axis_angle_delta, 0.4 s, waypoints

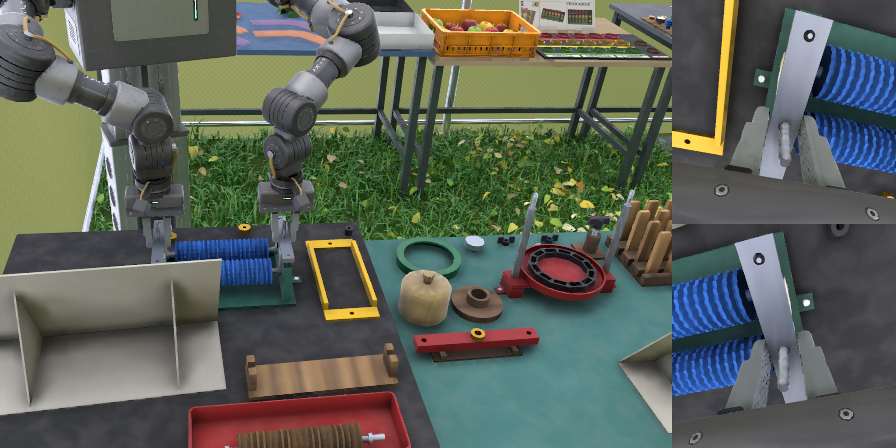R 459 -125 125, -1 0 -100, -31 -95 0, 25. L 539 124 125, 0 0 -100, -30 -95 0, 27. Base. Camera 1658 -414 957, -72 43 -54, 47 88 7

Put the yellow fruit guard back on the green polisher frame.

right position: 0.0 0.0 -0.1; rotation: -0.15 0.80 -0.58 0.1; gripper: 4.0
left position: 0.0 0.0 0.0; gripper: 4.0
base: 0.0 0.0 0.0
